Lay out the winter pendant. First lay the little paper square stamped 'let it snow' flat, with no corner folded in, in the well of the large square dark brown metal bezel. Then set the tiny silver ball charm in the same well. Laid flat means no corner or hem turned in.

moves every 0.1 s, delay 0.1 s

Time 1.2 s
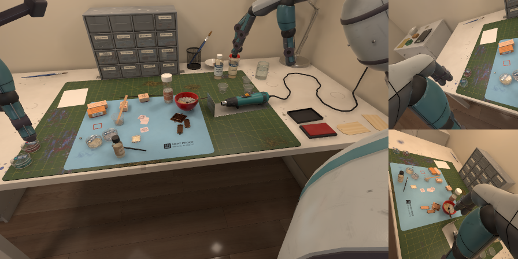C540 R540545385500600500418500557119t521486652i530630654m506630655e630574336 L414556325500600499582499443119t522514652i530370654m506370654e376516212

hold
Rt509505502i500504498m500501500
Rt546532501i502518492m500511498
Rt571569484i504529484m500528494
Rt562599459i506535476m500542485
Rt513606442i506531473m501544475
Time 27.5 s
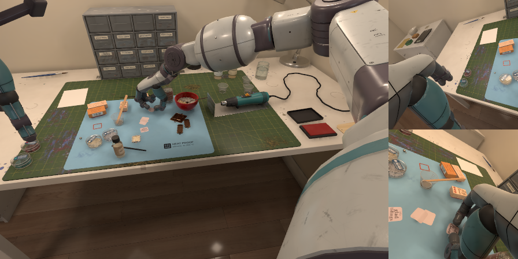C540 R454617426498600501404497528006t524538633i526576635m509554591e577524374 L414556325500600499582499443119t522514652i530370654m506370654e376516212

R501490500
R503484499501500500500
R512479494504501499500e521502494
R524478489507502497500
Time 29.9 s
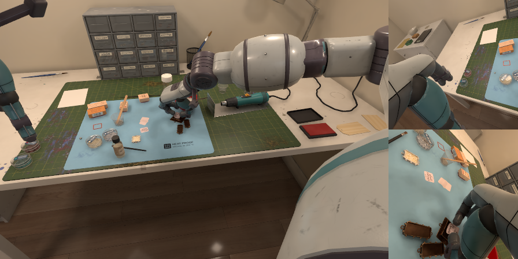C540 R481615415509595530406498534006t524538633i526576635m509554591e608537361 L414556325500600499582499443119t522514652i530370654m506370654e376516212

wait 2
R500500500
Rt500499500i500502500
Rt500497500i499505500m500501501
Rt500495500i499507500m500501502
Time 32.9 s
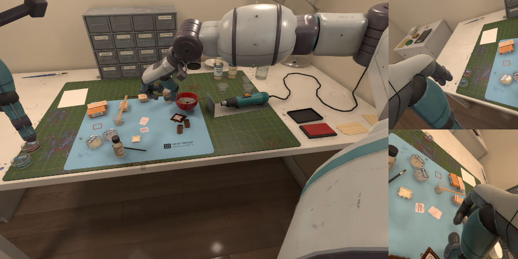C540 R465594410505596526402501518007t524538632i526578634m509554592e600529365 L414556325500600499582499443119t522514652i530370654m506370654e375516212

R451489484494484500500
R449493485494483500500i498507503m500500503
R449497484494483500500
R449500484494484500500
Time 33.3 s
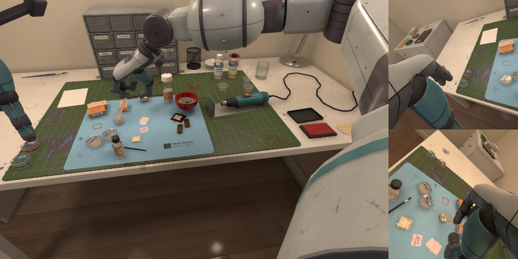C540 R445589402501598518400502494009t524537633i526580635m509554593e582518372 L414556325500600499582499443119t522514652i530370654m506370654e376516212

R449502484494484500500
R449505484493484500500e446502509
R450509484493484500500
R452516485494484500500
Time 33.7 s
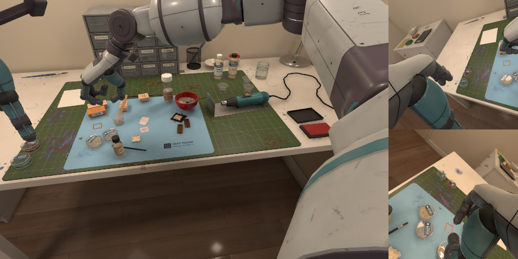C539 R423591394499600509405502470009t524537633i526580635m509554593e558513375 L414555325500600499582499443119t522514652i530370654m506370654e376516212

R453520486495485501500
R459523487496487501500
R465522489496489500500
R474517492497492500500
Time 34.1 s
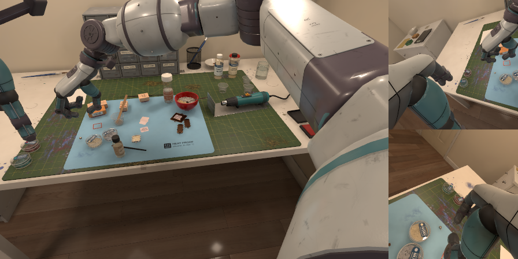C540 R405599387498600502413499451009t524537633i526580635m509554593e535519376 L414555325500600499582499443119t522514652i530370654m506370654e376516212

R482512495498495500500
R491506497
hold
hold
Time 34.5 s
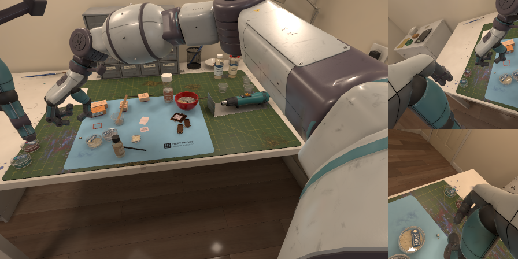C540 R398603385499600499416498445009t524537633i526580635m509554593e524524375 L414555325500600499582499443119t522514652i530370654m506370654e376516212

hold
hold
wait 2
R501500501
hold
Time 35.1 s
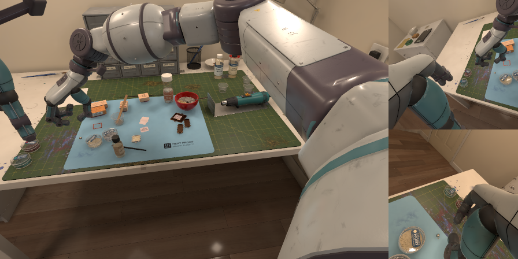C540 R398603385499600499416498445009t524537633i526580635m509554593e524524375 L414555325500600499582499443119t522514652i530370654m506370654e376516212

hold
R500500500
hold
R500504499500501500500
R501511497500503500500
R502520494500505500500
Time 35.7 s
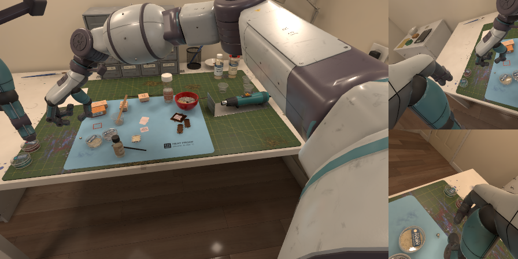C540 R398604385499600499416498446009t524537633i526580635m509554593e524524375 L414555325500600499582499443119t522514652i530370654m506370654e376516212

R502527493500507500500
R502527494500507500500
R501522496
R500514499
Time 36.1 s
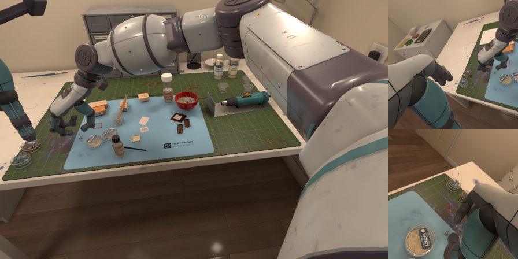C540 R399614383499600499411499454009t524537633i526580635m509554593e526527376 L414555325500600499582499443119t522514652i530370654m506370654e376516212

R500509499
R500506500
R500505500
R500504500
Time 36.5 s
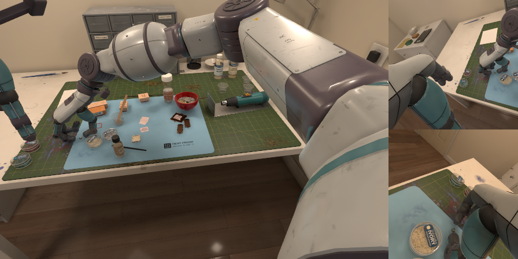C540 R399618382499600499411499454009t524537633i526580635m509554593e526529376 L414555325500600499582499443119t522514652i530370654m506370654e376516212

hold
hold
R501502500500503500500t500504500i500497501
R501502500500505500500t500506500i501496501
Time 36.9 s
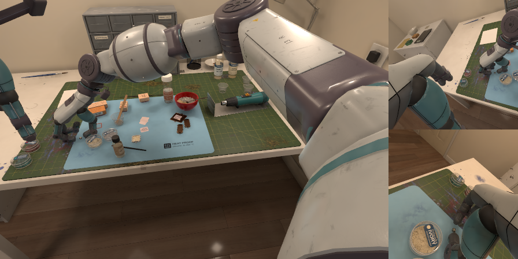C539 R399619382499600499411498455009t524537633i526580635m509554593e525529376 L414555325500600499582499443119t522514652i530370654m506370654e376516212

R501502500500504500500
Ri501495500
Rt500502500i500495500
R501502500i500495500
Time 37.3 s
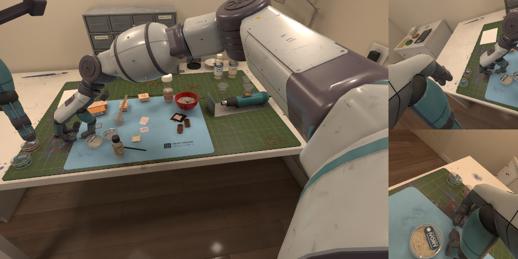C539 R399619382498600499409498459001t524542633i527575635m509554593e527528376 L414555325500600499582499443119t522514652i530370654m506370654e376516212

Rt500502500i500495500
Rt500503500i501495500
Rt500504500i501496500
Rt500504500i501496500
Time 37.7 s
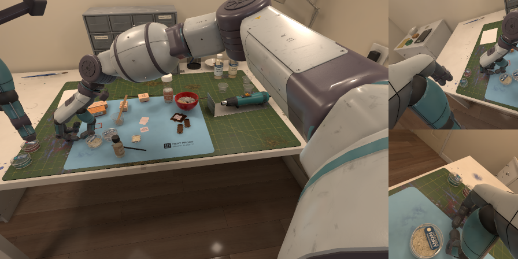C540 R399619382498600499409498459000t524545633i527569635m509554593e527528376 L414555325500600499582499443119t522514652i530370654m506370654e376516212

Rt500500499i500499500
Rt500501498i500498498m500500497
Rt500502498m500499496
Rt500503499i500497499
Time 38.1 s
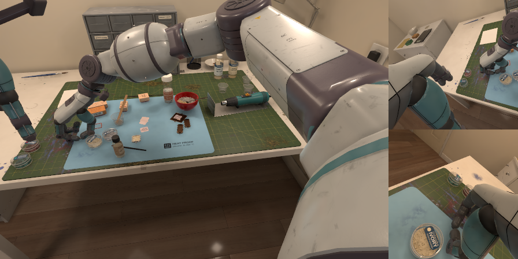C540 R399619382498600499409498459000t524545633i528568634m509554591e527528376 L414555325500600499582499443119t522514652i530370654m506370654e376516212

Rm500500496
R500500501m500500496
R500499501t501503499m500500496
R500496501m500500496
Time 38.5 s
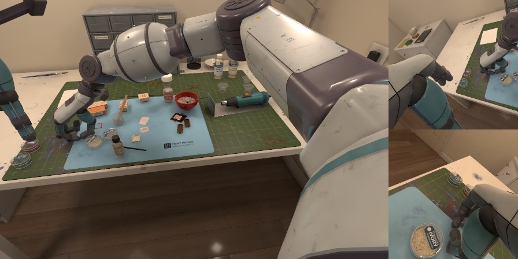C539 R399619382498600499409498459000t524546633i527568635m509554586e527528376 L414555325500600499582499443119t522514652i530370654m506370654e376516212

R500493500t500502499i500498499
R500488500m500501498
R500483499m500501500
R500478500
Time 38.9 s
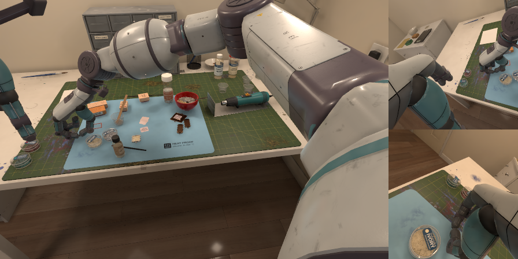C540 R399615382498600499409498459000t524546633i527568635m509554583e527526376 L414555325500600499582499443119t522514652i530370654m506370654e376516212

R500477500
R500485500
R500495499
Rt501502499
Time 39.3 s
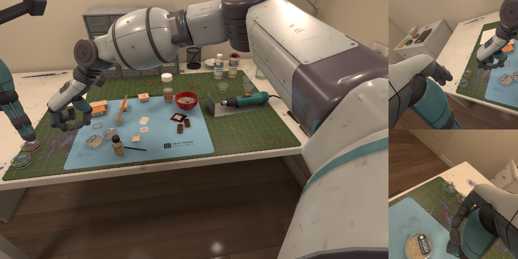C539 R399608382498600499409498459000t524546633i527568635m509555583e529522376 L414555325500600499582499443119t522514652i530370654m506370654e376516212

hold
Rm500500499
hold
R499500500
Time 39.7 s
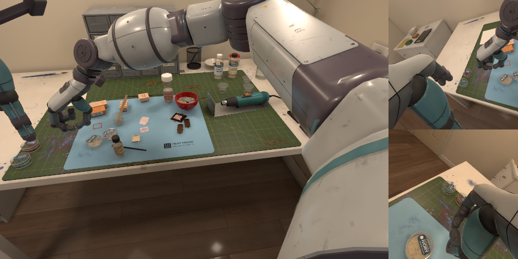C540 R399608382498600499409498459000t524546633i527568635m509555583e529522376 L414555325500600499582499443119t522514652i530370654m506370654e376516212

R499500499
R499500499
hold
hold
R505493502501501500500i500497498
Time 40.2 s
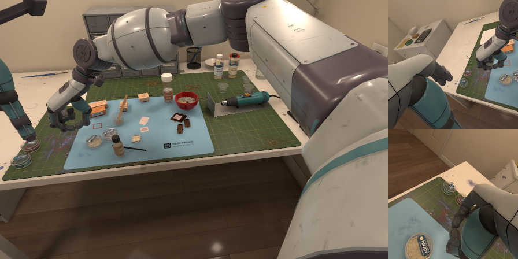C540 R399608382498600499409498459000t524546633i527568635m509555582e528522376 L414555325500600499582499443119t522514652i530370654m506370654e376516212

R510485504502503500500m500500499
R519475507502505500500t500503499
R528472509502506500500
R537472513503509500500
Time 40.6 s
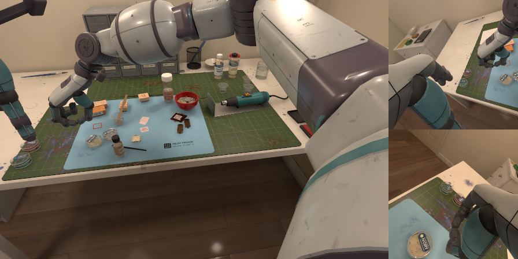C540 R403602384498600501407499463000t524546633i527568635m509555582e534518376 L414555325500600499582499443119t522514652i530370654m506370654e376516212

R544478516505512500500
R548485517506513500500
R550492517506514499500
R551497518505514499500
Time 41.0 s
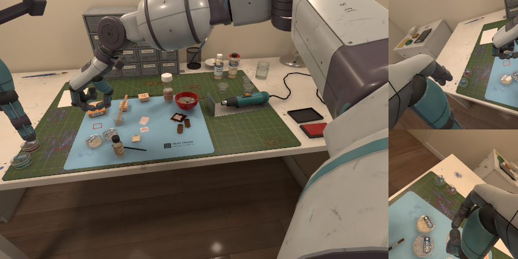C540 R420592391498600508403500478000t524546633i527568635m509555581e554511375 L414555325500600499582499443119t522514652i530370654m506370654e376516212

R551499519505513499500
R551500519506513499500
R550501518506514499500
R550505518506514500500
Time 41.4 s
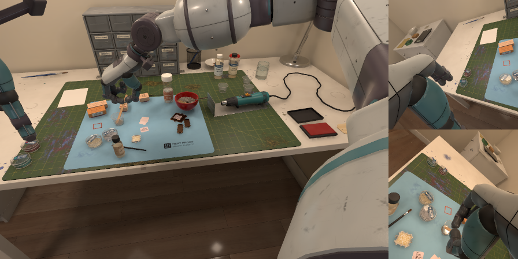C540 R442591399500599516400501498000t524546633i527568635m509555581e576512372 L414555325500600499582499443119t522514652i530370654m506370654e376516212

R550509519506514500500
R549516519506513499500
R547520518505512498500
R543522516505511499500
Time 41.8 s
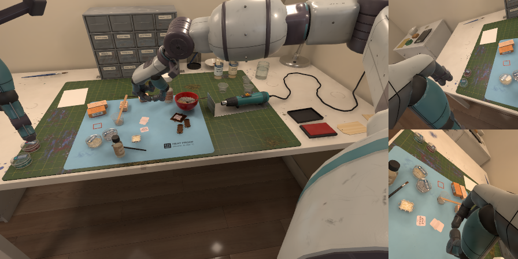C540 R463595408503597524402499518000t524546633i527568635m509555581e596524367 L414555325500600499582499443119t522514652i530370654m506370654e375516212

R537521514505510499500
R528516511504508499500
R519511507502506499500
R510506503501503499500
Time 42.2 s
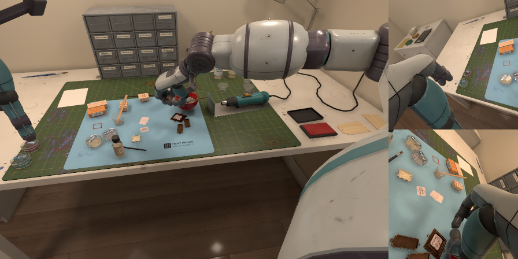C540 R478603414507596529405498531000t524546633i527568635m509555581e609537361 L414555325500600499582499443119t522514652i530370654m506370654e375516212

R503502501
hold
hold
R500509501
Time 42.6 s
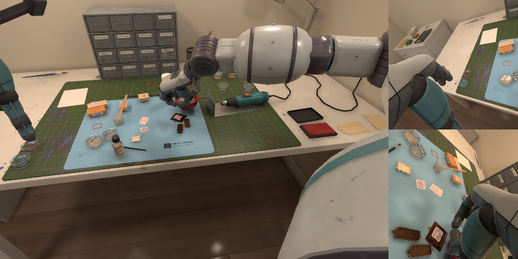C540 R481605415509595529406498534000t524546633i527568635m509555581e610539360 L414555325500600499582499443119t522514652i530370654m506370654e376516212

R499518501
R499521500
R499518500
R499513500
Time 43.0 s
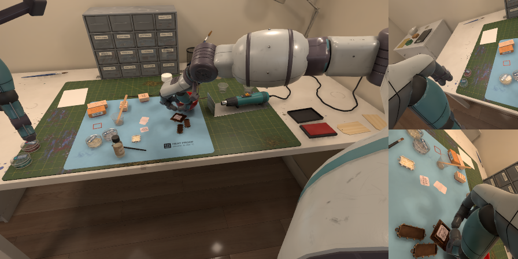C540 R481610415509595529406499534000t524546633i527568635m509555581e609538361 L414555325500600499582499443119t522514652i530370654m506370654e376516212

R500508500
R500506500
R500506500
hold
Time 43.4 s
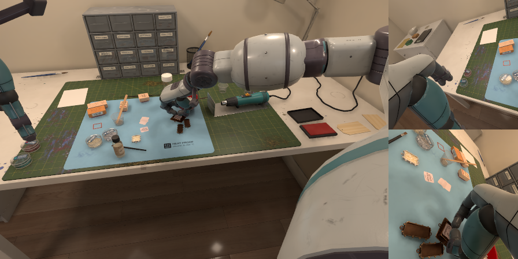C540 R481615415509595529406499534000t524546633i527568635m509555581e608537361 L414555325500600499582499443119t522514652i530370654m506370654e376516212

hold
hold
Rt500501500i500498499
Rt500501500i500499500
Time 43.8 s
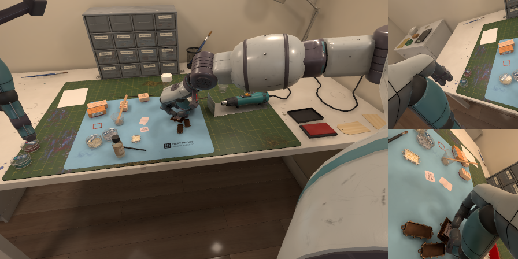C540 R481615415509595529406498534000t524546633i527568635m509555581e608537361 L414555325500600499582499443119t522514652i530370654m506370654e376516212

Rt500499500i500501500
hold
Rt500498500i500502500
Rt500497500i499504500m500500502
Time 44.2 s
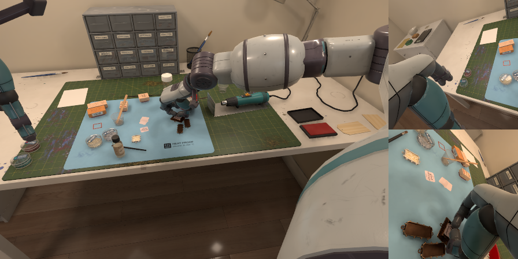C540 R481615415509595529406498534000t524545633i527569635m509555581e608537361 L414555325500600499582499443119t522514652i530370654m506370654e376516212

Rt500494500i499507500m500499506
Rt500491500i499510500m500500508
Rt500489500i498511500m500500507
Rt500489500i498511500m500500505
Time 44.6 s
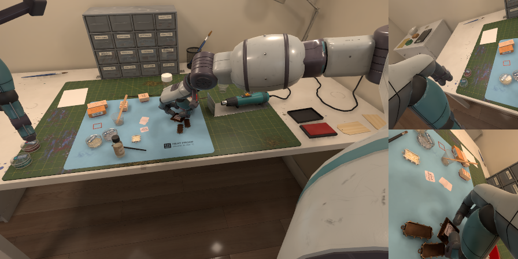C540 R481615415509595529406498534008t524538633i526578635m509554588e608537361 L414555325500600499582499443119t522514652i530370654m506370654e376516212

Rt500489500i498511500m500500503
Rt500492500i499508500m500500502
hold
hold
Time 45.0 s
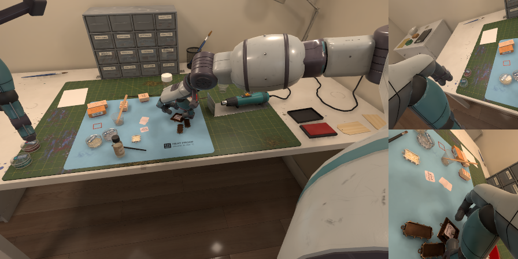C540 R481615415509595529406498534026t524525633i525591635m509554592e608537361 L414555325500600499582499443119t522514652i530370654m506370654e376516212

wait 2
R500499500
R500498500
R501494500
R501486499
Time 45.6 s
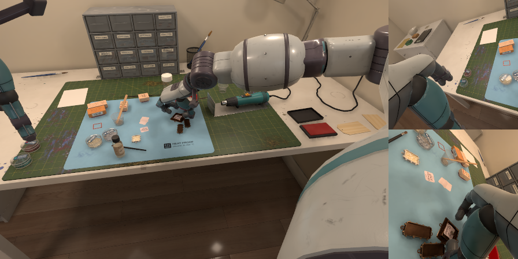C540 R481615415509595529406498534027t524524633i525591635m509554593e608537361 L414555325500600499582499443119t522514652i530370654m506370654e376516212

R503475498
R507463497e512509493
R510456497
R511456496
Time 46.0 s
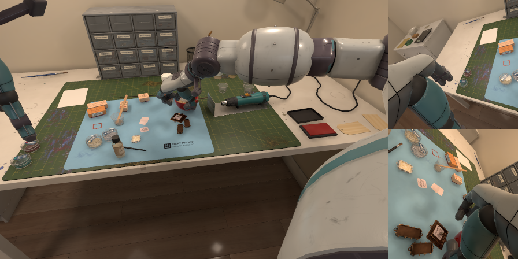C540 R483603414509595530406498534027t524524633i525591635m509554593e611541359 L414556325500600499582499443119t522514652i530370654m506370654e376516212

R509461496
R507471498
R504483499
R502492500
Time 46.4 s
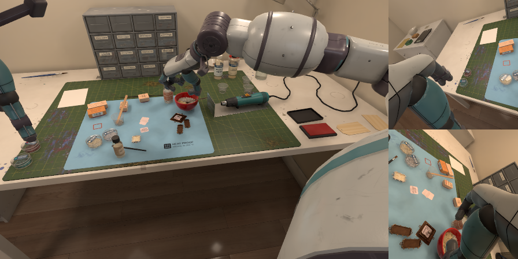C540 R486589413508595530406498534027t524524633i525591635m509554593e615545356 L414556325500600499582499443119t522514652i530370654m506370654e376516212

R500498500
hold
hold
hold
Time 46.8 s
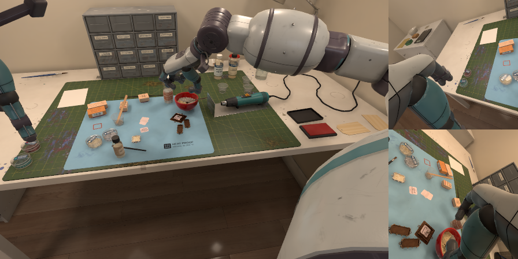C540 R486587413509595529406498534027t524524633i525591635m509554593e615545356 L414556325500600499582499443119t522514652i530370654m506370654e376516212

hold
hold
hold
hold
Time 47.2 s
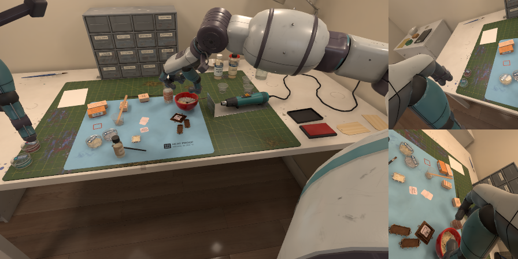C540 R486588413509595529406498534027t524524633i525591635m509554593e615545356 L414556325500600499582499443119t522514652i530370654m506370654e376516212

hold
hold
